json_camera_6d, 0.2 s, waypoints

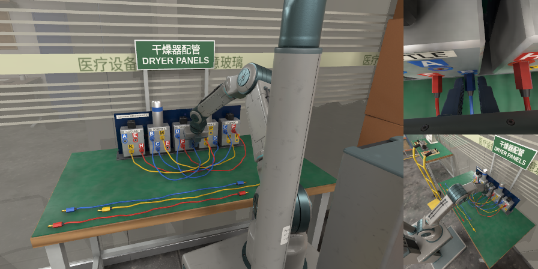R -43 51 1225, -16 63 76, 96 -9 28, 20. Camera 535, 1 -93 -36
{"arm": {"position": [-0.043, 0.051, 1.225], "rotation": [-0.244, -0.769, 0.591, 0.956, -0.088, 0.280], "gripper": 0.020}}

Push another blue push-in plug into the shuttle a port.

{"arm": {"position": [-0.044, 0.051, 1.225], "rotation": [-0.245, -0.769, 0.591, 0.956, -0.089, 0.280], "gripper": 0.029}}
